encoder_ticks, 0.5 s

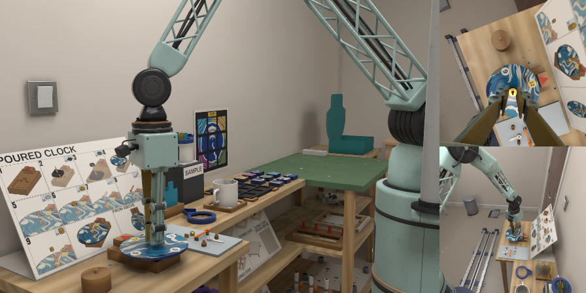R joints -47 39 109 0 31 165, 529 541 876, 0 1 -100, 88 -47 0, 22. Torso joints 89. Camera -109 1240 1212, 54 -83 -14, -84 -54 -1
1511,2496,3287,2052,2403,3927,22,89

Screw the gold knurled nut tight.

1510,2498,3284,2050,2406,3933,33,89
